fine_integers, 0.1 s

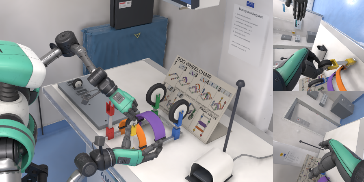R 510 -249 344, 59 80 11, 80 -56 -21, 96, tips 15 -12 123, 21 106 124, 4 106 125, -13 107 122, -28 104 102. L 520 12 231, 52 24 -82, -42 91 0, 6, tips 15 -32 124, 16 -61 126, 6 -45 63, -10 -42 56, -22 -41 51. Base. Camera 276 -1116 1066, 19 83 -52, 98 -19 5
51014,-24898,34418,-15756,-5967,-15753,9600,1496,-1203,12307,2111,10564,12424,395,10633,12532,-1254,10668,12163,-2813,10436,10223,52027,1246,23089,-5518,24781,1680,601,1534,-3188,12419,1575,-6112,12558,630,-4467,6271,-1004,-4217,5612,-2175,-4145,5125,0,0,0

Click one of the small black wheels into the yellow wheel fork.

51023,-24890,34413,-15757,-5965,-15751,9600,1492,-1201,12307,2112,10562,12425,393,10631,12533,-1256,10666,12164,-2813,10435,10223,52054,1240,22536,-5517,24775,1672,0,1724,-5039,11827,1857,-4287,11915,627,-4468,6261,-1051,-4170,5659,-2110,-4057,5193,-3,6,4
